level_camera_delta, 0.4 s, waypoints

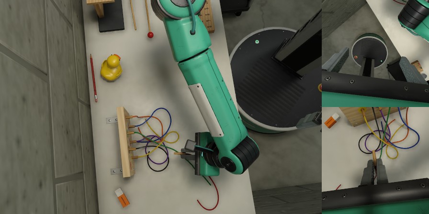R 67 846 8, -51 86 2, 3 0 100, 7. L 313 540 24, 0 100 0, -79 0 62, 110. Camera 964, -1 99 17, 100 1 0

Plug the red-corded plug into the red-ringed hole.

R415490475500484501494 L500500500500500500500
